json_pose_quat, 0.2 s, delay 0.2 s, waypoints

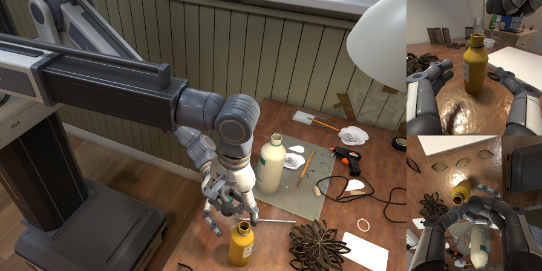R 707 -102 193, 0 0 -100, -99 16 0, 18, tips 0 -18 144, 12 20 146, -12 16 146. L 721 -76 95, 72 -67 -17, -68 -73 0, 76, tips 0 47 145, 12 -47 147, -12 -47 147. Camera 830 -484 750, -33 67 -66, 90 44 0
{"right": {"position": [0.707, -0.102, 0.193], "rotation": [0.000, -0.649, 0.761, 0.001], "gripper": 0.018, "thumb": [0.000, -0.018, 0.144], "index": [0.012, 0.020, 0.146], "middle": [-0.012, 0.016, 0.146]}, "left": {"position": [0.721, -0.076, 0.095], "rotation": [0.238, 0.711, -0.279, 0.600], "gripper": 0.076, "thumb": [0.000, 0.047, 0.145], "index": [0.012, -0.047, 0.147], "middle": [-0.012, -0.047, 0.147]}}

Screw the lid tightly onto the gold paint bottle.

{"right": {"position": [0.707, -0.102, 0.192], "rotation": [0.002, -0.647, 0.763, 0.000], "gripper": 0.003, "thumb": [0.000, 0.002, 0.135], "index": [0.012, -0.002, 0.138], "middle": [-0.012, 0.002, 0.140]}, "left": {"position": [0.738, -0.091, 0.090], "rotation": [0.240, 0.710, -0.277, 0.601], "gripper": 0.052, "thumb": [0.000, 0.038, 0.145], "index": [0.012, -0.028, 0.147], "middle": [-0.012, -0.028, 0.147]}}
